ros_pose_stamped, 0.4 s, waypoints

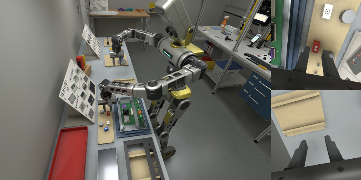R 380 -290 1032, 0 0 -100, 98 -19 0, 40. L 552 71 910, 0 0 -100, 98 -19 0, 28. Base. Camera 653 736 1645, -31 -70 -64, -93 37 5
right_pose: {position: {x: 0.3796, y: -0.2896, z: 1.0325}, orientation: {x: -0.773, y: -0.635, z: 0.002, w: 0.001}}
right_gripper: {position: 0.0399}
left_pose: {position: {x: 0.5515, y: 0.0713, z: 0.9103}, orientation: {x: 0.770, y: 0.638, z: -0.002, w: 0.001}}
left_gripper: {position: 0.0279}
base: {forward: 0.0000, left: 0.0000, turn_left: 0.000}

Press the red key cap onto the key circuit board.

right_pose: {position: {x: 0.3797, y: -0.2896, z: 1.0326}, orientation: {x: -0.773, y: -0.635, z: 0.002, w: 0.001}}
left_pose: {position: {x: 0.5518, y: 0.0712, z: 0.8815}, orientation: {x: 0.770, y: 0.638, z: -0.001, w: 0.001}}
base: {forward: -0.0001, left: 0.0000, turn_left: 0.000}
